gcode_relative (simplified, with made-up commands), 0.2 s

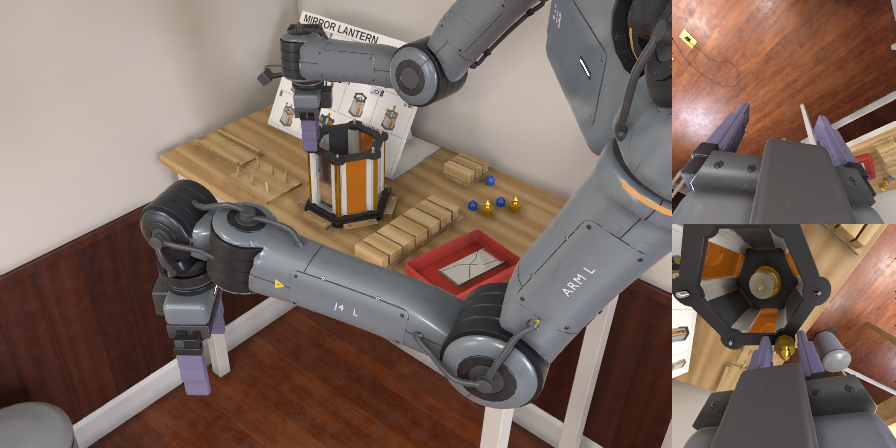R 418 -614 175, 0 0 -100, 2 100 0, 37. L 496 63 246, 0 0 -100, 0 -100 0, 94. Base. Camera 282 712 917, 6 -81 -58, -100 -5 -3

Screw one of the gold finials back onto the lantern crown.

T1 G91 G1 X-0.1 Y-0.4 Z0.2 A-0.1 B0.2 C25.6 S36.9
